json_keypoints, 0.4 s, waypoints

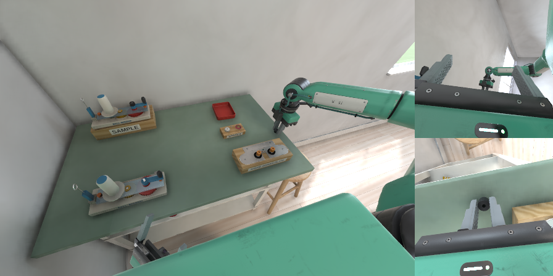R 527 -487 29, 1 0 -100, -100 0 -1, 21. L 239 54 97, 48 -52 70, -80 -59 11, 110. Base. Head -17 48. Camera 128 -25 548, 64 -19 -75, -29 -96 0
{"right": {"points": [526.1, -487.4, 149.2, 547.4, -487.3, 29.4, 506.7, -487.2, 29.1]}, "left": {"points": [181.4, 116.6, 12.3, 187.2, 15.3, 103.6, 291.1, 92.3, 89.8]}, "base": [0.0, 0.0, 0.000], "head": [-0.296, 0.838]}

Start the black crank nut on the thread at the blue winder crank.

{"right": {"points": [518.5, -448.8, 214.4, 529.6, -447.3, 94.5, 509.0, -451.1, 94.4]}, "left": {"points": [180.9, 116.9, 12.4, 186.7, 15.7, 103.8, 290.6, 92.7, 89.9]}, "base": [0.0, -0.1, 0.000], "head": [-0.293, 0.839]}
